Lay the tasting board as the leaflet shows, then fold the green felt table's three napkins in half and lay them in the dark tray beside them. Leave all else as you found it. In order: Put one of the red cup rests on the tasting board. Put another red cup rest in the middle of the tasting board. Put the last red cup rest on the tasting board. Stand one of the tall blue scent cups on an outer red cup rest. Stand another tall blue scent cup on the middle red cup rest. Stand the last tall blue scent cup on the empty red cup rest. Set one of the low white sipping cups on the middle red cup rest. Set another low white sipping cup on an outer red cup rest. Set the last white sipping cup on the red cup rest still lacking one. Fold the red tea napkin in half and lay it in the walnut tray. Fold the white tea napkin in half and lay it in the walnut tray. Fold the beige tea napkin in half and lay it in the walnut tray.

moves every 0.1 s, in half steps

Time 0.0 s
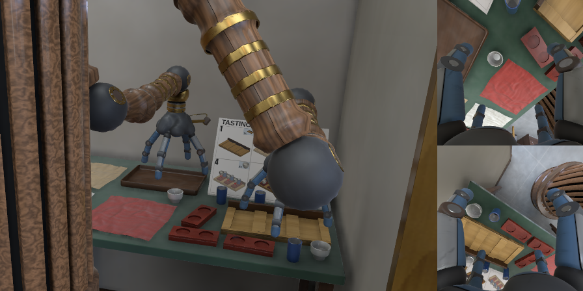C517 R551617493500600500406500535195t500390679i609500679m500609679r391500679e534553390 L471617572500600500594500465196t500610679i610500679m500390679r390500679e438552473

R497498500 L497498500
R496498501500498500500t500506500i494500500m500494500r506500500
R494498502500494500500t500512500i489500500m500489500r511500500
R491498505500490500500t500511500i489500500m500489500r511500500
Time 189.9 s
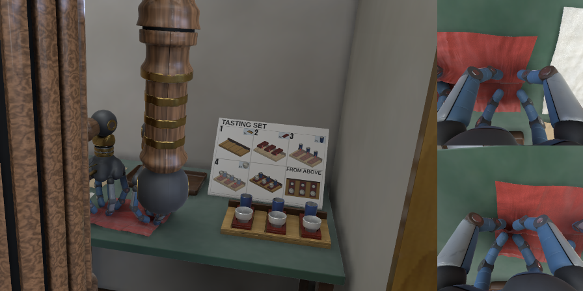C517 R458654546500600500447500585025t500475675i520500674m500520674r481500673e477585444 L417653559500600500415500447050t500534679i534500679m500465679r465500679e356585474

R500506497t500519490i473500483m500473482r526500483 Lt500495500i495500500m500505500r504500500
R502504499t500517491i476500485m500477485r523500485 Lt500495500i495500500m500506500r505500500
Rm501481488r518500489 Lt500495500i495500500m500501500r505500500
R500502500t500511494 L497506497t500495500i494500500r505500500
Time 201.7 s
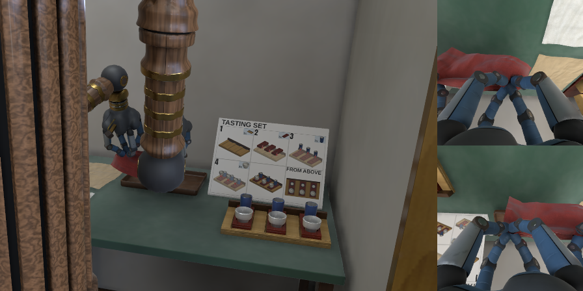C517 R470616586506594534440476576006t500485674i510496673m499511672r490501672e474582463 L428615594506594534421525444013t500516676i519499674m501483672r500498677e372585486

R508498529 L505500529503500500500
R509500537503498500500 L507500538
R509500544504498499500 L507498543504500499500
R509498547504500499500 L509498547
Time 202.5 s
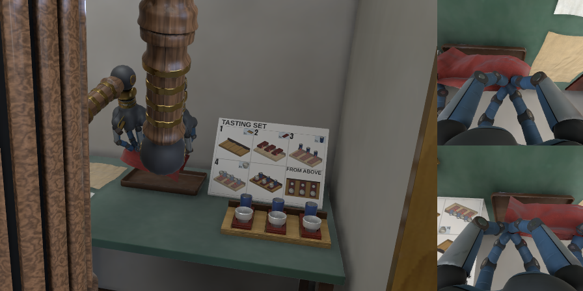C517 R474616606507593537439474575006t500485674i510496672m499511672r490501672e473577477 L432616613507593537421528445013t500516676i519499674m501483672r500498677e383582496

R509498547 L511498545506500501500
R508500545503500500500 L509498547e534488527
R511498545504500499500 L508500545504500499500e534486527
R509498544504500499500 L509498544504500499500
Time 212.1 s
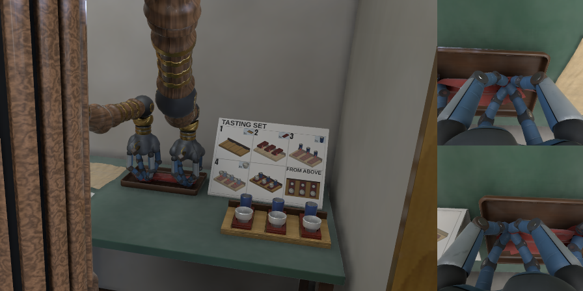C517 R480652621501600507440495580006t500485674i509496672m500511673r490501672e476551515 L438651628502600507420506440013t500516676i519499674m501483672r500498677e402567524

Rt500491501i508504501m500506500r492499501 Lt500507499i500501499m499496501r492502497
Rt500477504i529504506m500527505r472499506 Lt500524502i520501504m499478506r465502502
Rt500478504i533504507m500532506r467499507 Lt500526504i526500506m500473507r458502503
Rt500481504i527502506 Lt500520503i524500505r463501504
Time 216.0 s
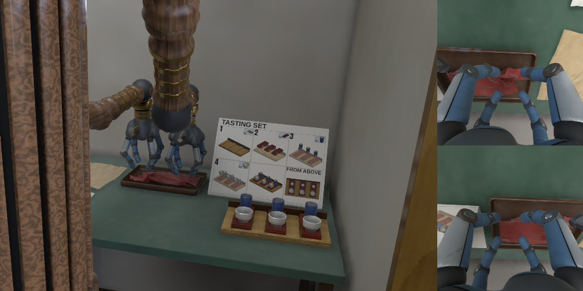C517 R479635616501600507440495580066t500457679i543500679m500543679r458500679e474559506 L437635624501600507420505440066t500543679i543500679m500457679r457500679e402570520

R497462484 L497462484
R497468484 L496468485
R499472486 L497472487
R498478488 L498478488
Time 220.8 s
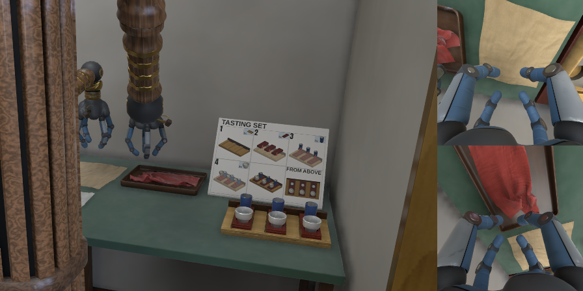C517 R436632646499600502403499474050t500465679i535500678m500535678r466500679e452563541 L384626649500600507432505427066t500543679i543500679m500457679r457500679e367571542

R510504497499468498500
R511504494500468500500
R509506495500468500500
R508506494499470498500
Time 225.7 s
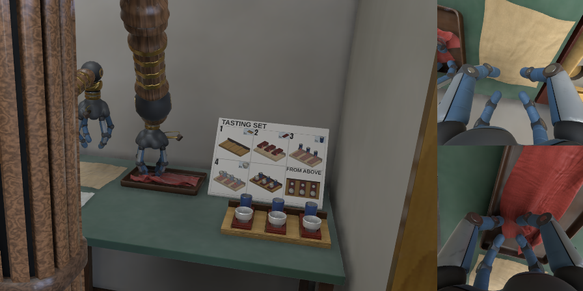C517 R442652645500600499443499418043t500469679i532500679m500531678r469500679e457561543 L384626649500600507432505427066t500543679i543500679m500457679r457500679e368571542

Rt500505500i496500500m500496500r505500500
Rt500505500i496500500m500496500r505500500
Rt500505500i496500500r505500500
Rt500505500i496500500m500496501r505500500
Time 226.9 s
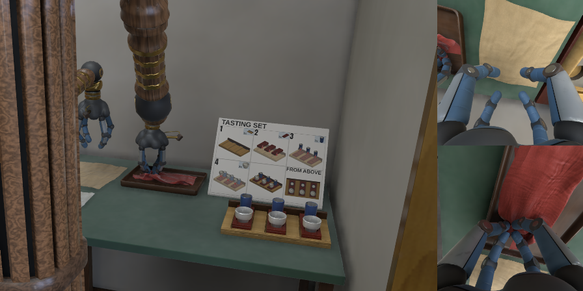C517 R442651645500600500443500418011t500486680i518500679m500517679r485500680e457561543 L384626649500600507432505427066t500543679i543500679m500457679r457500679e368571542

Rt500506499i495500500m500495500r507500499
Rt500502499i494500500m500494500r503499499
Ri493500499m499499499r503499498
Ri492500499
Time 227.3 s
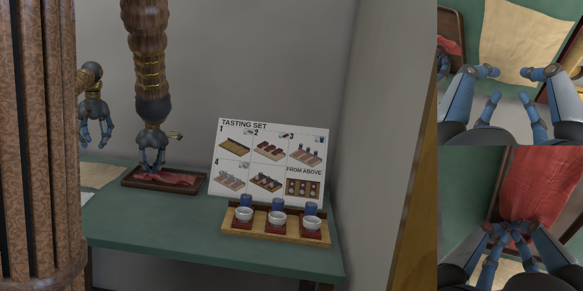C517 R442651645500600500443500418008t500487680i515500681m501514680r485500681e457561543 L384626649500600507432505427066t500543679i543500679m500457679r457500679e368571542

R502506496t500514493i483500490m499484490r519500489
R499506496t500524486i470500479m500469480r533500478
Rt500531479i461499467m500458469r544499467
hold
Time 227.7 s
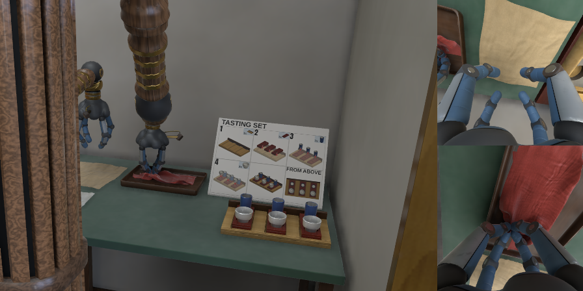C517 R442651645500600500443500418004t500490679i513502680m500514679r487502680e457561543 L384626649500600507432505427066t500543679i543500679m500457679r457500679e368571542

Rr542498467
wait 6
R499508496
hold
R501506494
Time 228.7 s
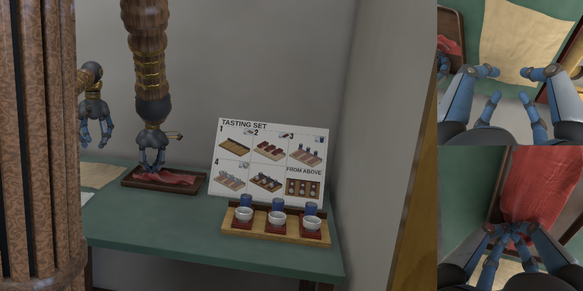C517 R442651645500600500443500418002t500490679i513502679m499512679r488502680e457561543 L384626649500600507432505427066t500543679i543500679m500457679r457500679e368571542

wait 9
R500500497
R499502496
R497500497
R499496496
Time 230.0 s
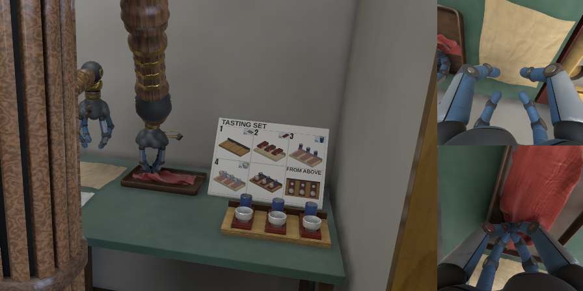C517 R442651645500600500443500418002t500490679i513502679m499512679r488502680e457561543 L384626649500600507432505427066t500543679i543500679m500457679r457500679e368571542

R500490497
R500486497
R500482497
R500480497
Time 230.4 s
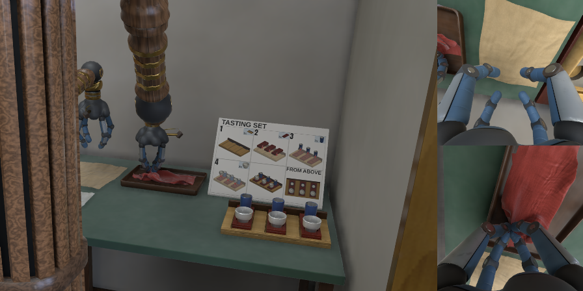C517 R442648645500600500443500418002t500491679i513503679m499512679r488502680e457562542 L384626649500600507432505427066t500543679i543500679m500457679r457500679e367571542

R500480497
R500480497
R499484498
R499486498
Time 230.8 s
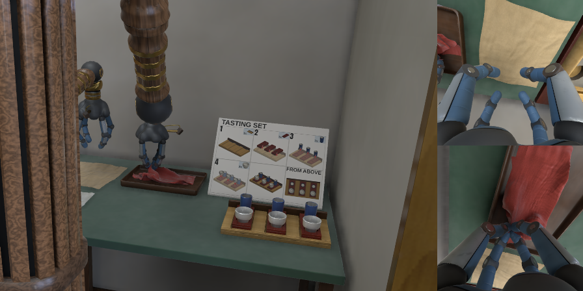C517 R442645645500600500443500418002t500491679i513503679m499512679r488502680e458562541 L384626649500600507432505427066t500543679i543500679m500457679r457500679e367571542

hold
hold
hold
hold
R502498496500506500500
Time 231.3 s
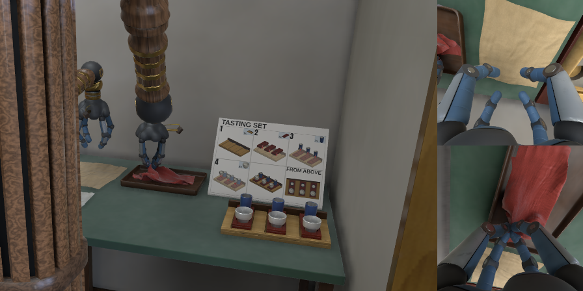C517 R442644645500600500443500418002t500491679i513503679m499512679r488502680e458562542 L384626649500600507432505427066t500543679i543500679m500457679r457500679e367571542

R503496495500510500500
R505494493500514500500
R508494494500520500500
R509494492500526500500
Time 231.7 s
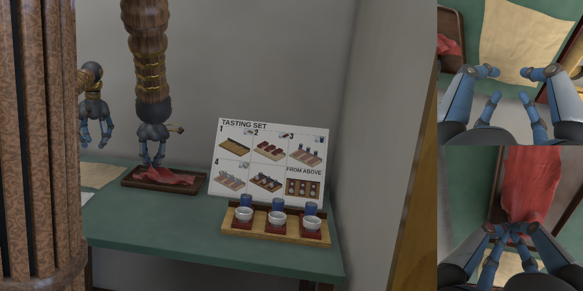C517 R443643644500600500434500425001t500491679i513503679m498512679r488501680e458563541 L384626649500600507432505427066t500543679i543500679m500457679r457500679e367571542

R511494491502530499500
R511492491502532499500
R512492490500532500500i461497469
R512494490500530500500
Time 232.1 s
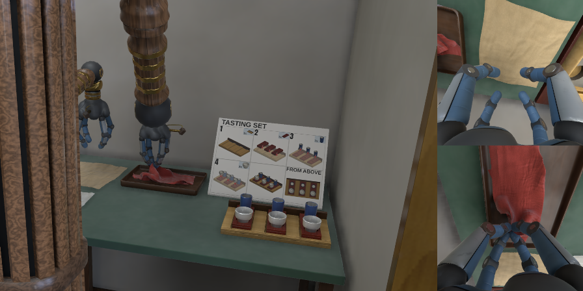C517 R446642643500600500418500442001t500491679i513503679m498512679r487501680e458565538 L384626649500600507432505427066t500543679i543500679m500457679r457500679e367571542

R512494490500530500500
R511492491500532500500m502462470
R511492491500532500500
R512494490500530500500
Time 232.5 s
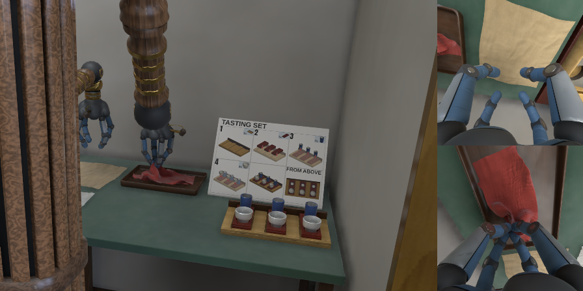C517 R448641641500600500407500463001t500491679i513503679m497511678r487501680e458566536 L384626649500600507432505427066t500543679i543500679m500457679r457500679e367571542

R512494490500530500500t500527480
R512494490500532500500
R514494492500532500500
R514494492500530500500
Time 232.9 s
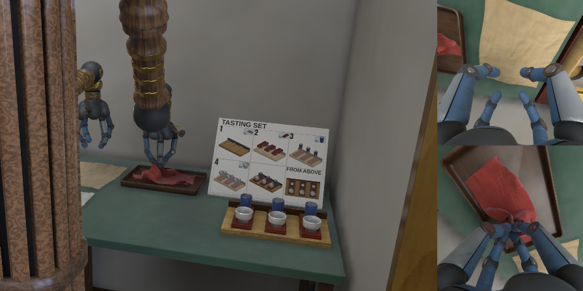C517 R451640639500600500401500486001t500491679i513503679m497511678r487500680e458567534 L384626649500600507432505427066t500543679i543500679m500457679r457500679e367571542

R512494490500530500500
R514494489500532500500
R515494490500532500500
R515494490500530500500
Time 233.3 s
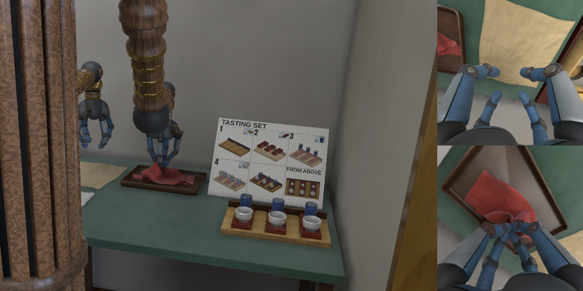C517 R455639638500600500400500510000t500491679i513503679m497511678r487500680e458569533 L384626649500600507432505427066t500543679i543500679m500457679r457500679e367571542

R517494489500532500500
R517494489500532500500
R517494489500530500500
R518496488499530498500
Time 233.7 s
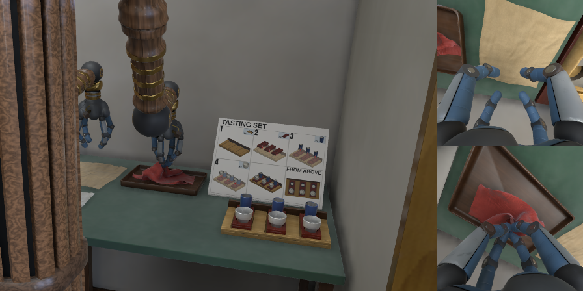C517 R458638636500600500406499533000t500491679i513503679m497511678r486500680e458570531 L384626649500600507432505427066t500543679i543500679m500457679r457500679e367571542

R518496488499532498500
R518496491500532500500
R518496491500530500500
R518496491500530500500
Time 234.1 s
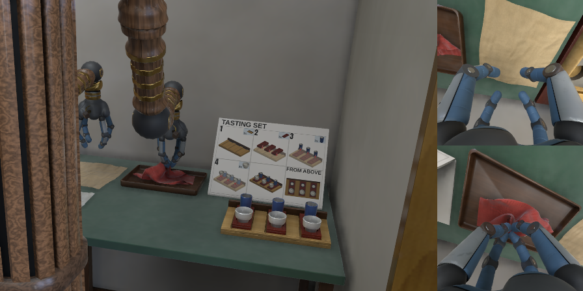C517 R463638634500600500416500554000t500491679i513503679m496511678r487499680e458571529 L384626649500600507432505427066t500543679i543500679m500457679r457500679e367571542

R517496489500532500500
R517496489500532500500
R518496491500530500500
R524496488500524500500
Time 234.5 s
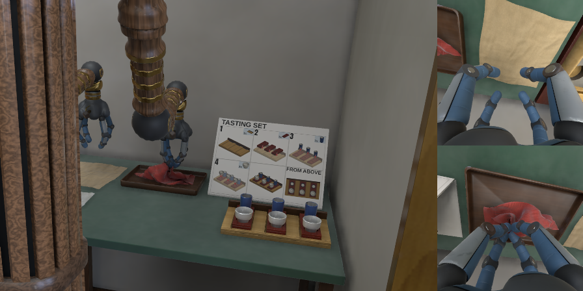C517 R466637632500600500431500572000t500491679i513503679m496510678r487500680e458571528 L384626649500600507432505427066t500543679i543500679m500457679r457500679e368571542

R532498485500518500500
R537498483502510499500
R539500482502506499500
R536500484500504500500
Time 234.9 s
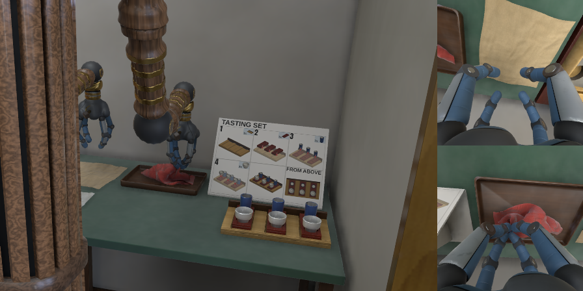C517 R474637629500600501438499579000t500491679i513503679m496510678r486499680e460573525 L384626649500600507432505427066t500543679i543500679m500457679r457500679e367571542

R531500488500504500500
R522500490
R514500492499502498500
R506498495
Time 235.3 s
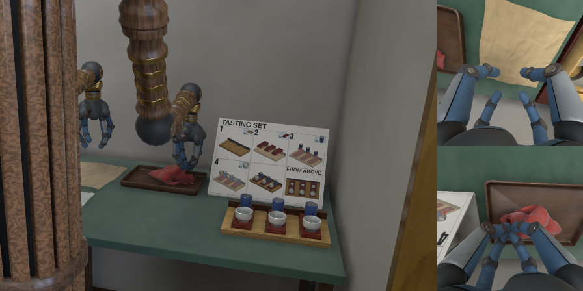C517 R480637627500600500440500580000t500491679i513503679m496510678r486499680e462573524 L384626649500600507432505427066t500543679i543500679m500457679r457500679e368571542

hold
hold
R499500496501502502500 L506498498500502500500t500498500i498500500m500503500r502500500
R498500491504502502500 L513498497500506500500t500492500i492500500m500508500r508500500
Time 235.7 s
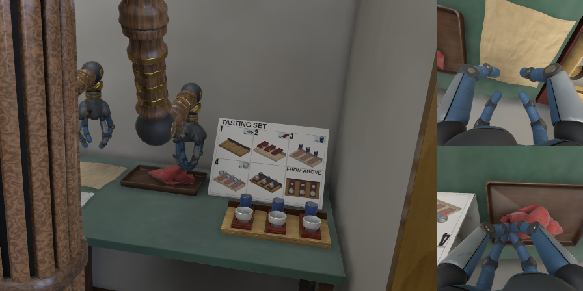C517 R480638627499600501441499581000t500491679i513503679m496510678r486499680e462573524 L385626649500600506431505428064t500542679i542500679m500459679r458500679e368571542

R497500487504504502500 L522498498500508500500t500497500i499500500m500501500r501500500
R495500484505506503500 L527500496498510501500t500493497i489500496m500511496r511500496
R494500479507506505500 L536500497498514501500t500498500i498500500m500502500r502500500
R493504475509506505500 L542498497500516500500t500497501i497500501m500503501r503500501
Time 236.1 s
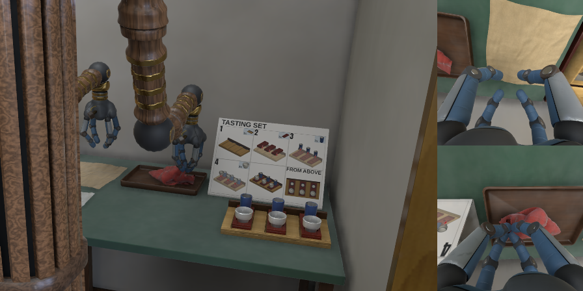C517 R479638623497600505444494583000t500491679i513503679m496510678r486499680e461576518 L392626649500600506425503434050t500535678i535500677m500466678r465500677e370570544

R494504477509508505500 L544498498499518498500i500500502m500501502r500500502
R493502475508508507500 L546498497497518500500t500497501i497500501m500503501r503500501
R493502475508508507500 L544498498498516501500t500493497i490500496m500511496r510500496
R494502477509508505500 L543500496500516500500t500483492i476500489m500524488r524500489
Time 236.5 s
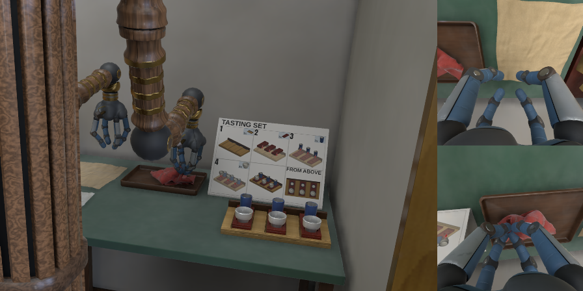C517 R477639619493599512449486585000t500491679i513503679m496510678r486499680e461579509 L402626649500600504417502444038t500529677i529500677m500472677r471500677e373567546

R493504475509508505500 L543500496499518498500t500498499i497500499m500504499r503500499
R493502475508508507500 L543498496499518498500t500497499i495500498m500505498r505500498
R493502475508508507500 L543498496497516500500t500509505i513500507m500486507r487500507
R494502477509508505500 L544498498498516501500i509500504r491500504
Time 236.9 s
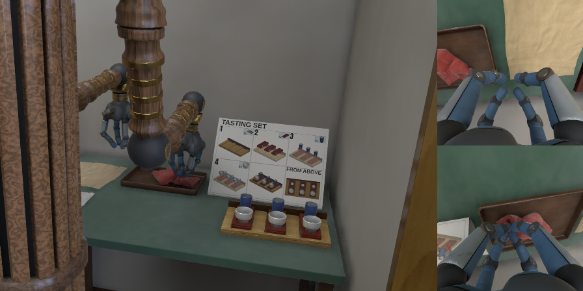C517 R476640614490598519455479587000t500491679i513503679m496510678r486499680e461582500 L412626649500600502410501455034t500528677i526500677m500475677r474500677e376565548

R494504477509508505500 L544498498500518500500
R491504476509508505500 L543500496500516500500i503500501m500496501
R491502476508506507500 L544498498499516498500
R493502475508506507500 L544498498497518500500
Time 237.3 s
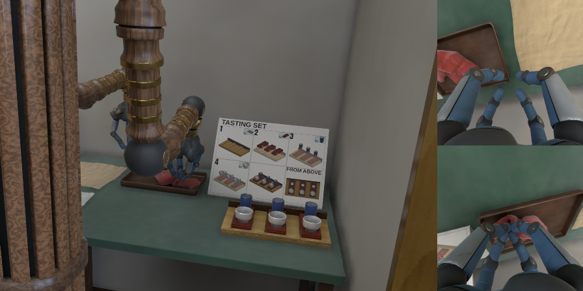C517 R475640609486596526461471587000t500491679i513503679m496510678r486499680e461584491 L422626648500600501405501468044t500531679i531500679m500468679r469500679e380561551

R493502475509508505500 L542500497497518500500
R493504475509508505500 L542498497500516500500
R492502478507506505500 L537498496500514500500
R493500482505506503500 L532498498499512498500
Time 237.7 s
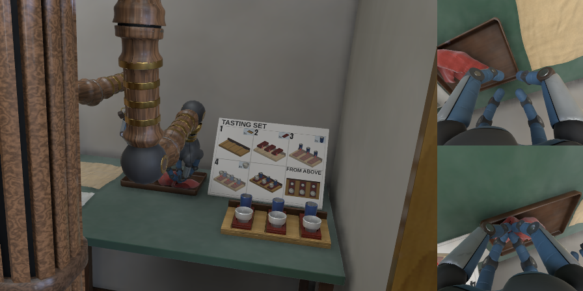C517 R473641605485594532467465588000t500491679i513503679m496510678r487499680e461585482 L431626648500600500402500479044t500531679i531500679m500468679r468500679e384557554

R494500487505504503500 L522498498499510498500
R495500491504504502500 L513498497500506500500
R498500494 L507498497
hold
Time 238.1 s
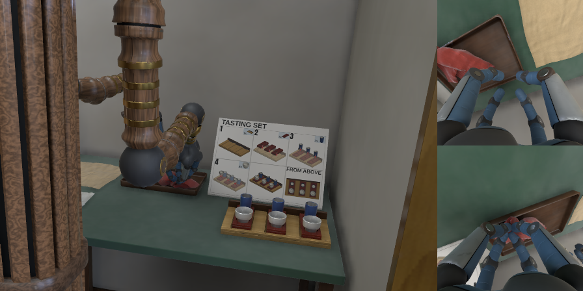C517 R473642603484593534469463588000t500491679i513503679m496510678r487499680e461585478 L434627648499600500402499483044t500531679i531500679m500468679r468500679e386555556

hold
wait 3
L494498499
hold
hold
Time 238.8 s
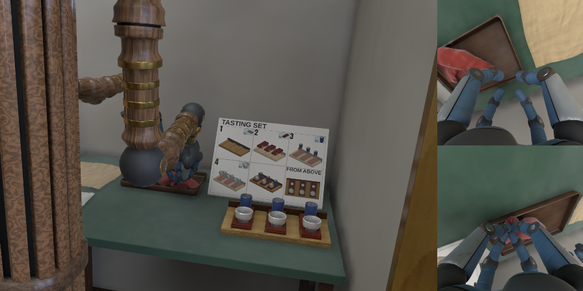C517 R473642603484593534469463588000t500491679i513503679m496510678r487499680e461585478 L434627648500600500402500483044t500531679i531500679m500468679r468500679e385555556

hold
L502500496502504499500t500499500i499500500m500501500r501500500
L506502495502508499500t500494498i492500497m500508497r508500497
L512506493500512500500t500498500i498500500m500502500r501500500
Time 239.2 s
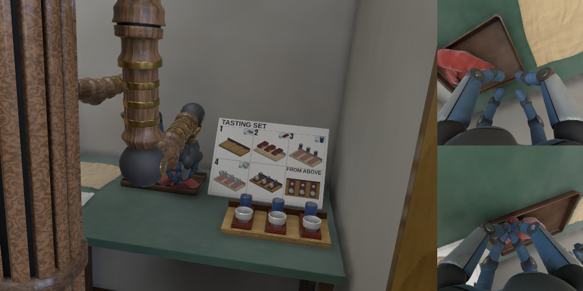C517 R473642603484593534469463588000t500491679i513503679m496510678r487499680e461585478 L435627648500600500401500487037t500528678i528500677m500472678r472500677e385556555

L518506493500516500500t500496498i495500498m500506498r505500498
L524510491500520500500t500491496i488500495m500513494r512500495
L527512489500524500500t500499500i499500500m500501500r500500501
L527512489502526499500t500498500i496500499m500504499r503500499
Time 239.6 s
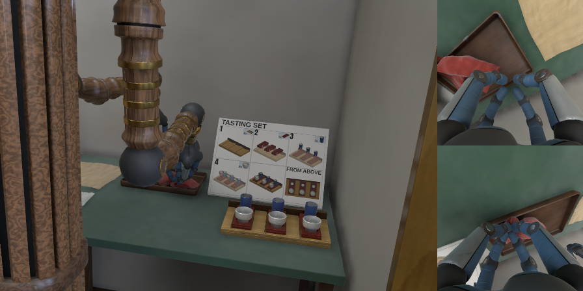C517 R473642604484593534469463588000t500491679i513503679m496510678r487499680e461585478 L441630646500600500400500503026t500524677i522500676m500478676r477500676e387554556

L527512489502524499500t500506503i508500504m500492504r492500504
L528512487499524498500m500494503
L530512489499524498500
L528512490502524499500r498500501
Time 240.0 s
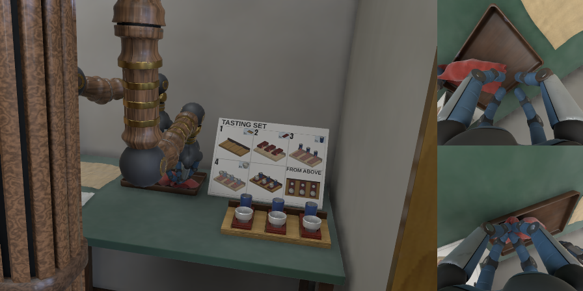C517 R473642603484593534469463588000t500491679i513503679m496510678r487499680e461585478 L447634644500600500402500521037t500528679i528500679m500472679r471500679e390551558

L528512490502526499500
L527512489502526499500
L527512489502524499500
L524510488500520500500
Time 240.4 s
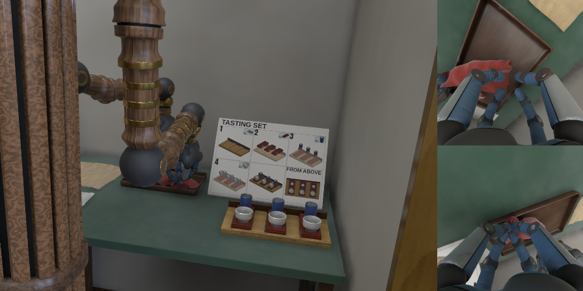C517 R473642603484593534469463588000t500491679i513503679m496510678r487499680e461585478 L454637642500600500408500539037t500528679i528500679m500472679r471500679e392549559

L519506492500518500500
L515506493500514500500
L509504495500508497500
L505498496500504497500
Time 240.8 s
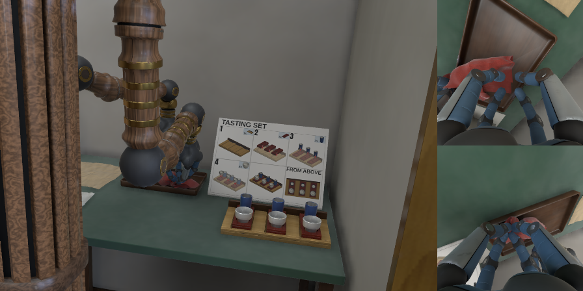C517 R473642604484593534469463588000t500491679i513503679m496510678r487499680e461585478 L457638642500600500412500547037t500528679i528500679m500472679r471500679e395546560

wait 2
L496498498
hold
L496502495
L498504494
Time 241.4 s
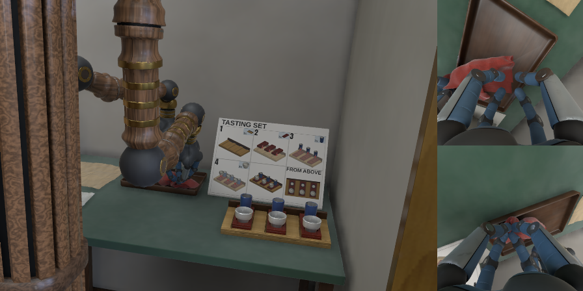C517 R473642603484593534469463588000t500491679i513503679m496510678r487499680e461585478 L457639641501600500412501547037t500528679i528500679m500472679r471500679e395546560

L498510491
L500514490501502502500
L500518487
L501520489
